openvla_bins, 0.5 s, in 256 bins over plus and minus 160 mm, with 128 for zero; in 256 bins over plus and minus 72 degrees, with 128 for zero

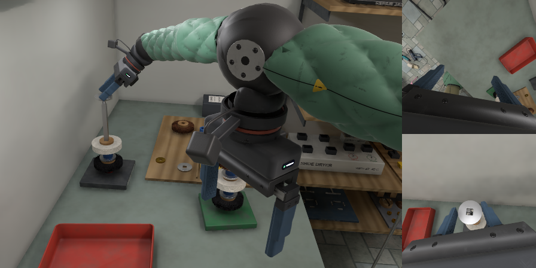R -311 -132 1153, -73 66 16, -24 -48 84, 55. L 48 101 453, -6 88 48, -61 -41 68, 110. Base. Camera 777, 6 -88 -48

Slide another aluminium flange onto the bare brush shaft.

126 157 144 128 128 128 105 128 128 128 128 128 128 255 128 128 128
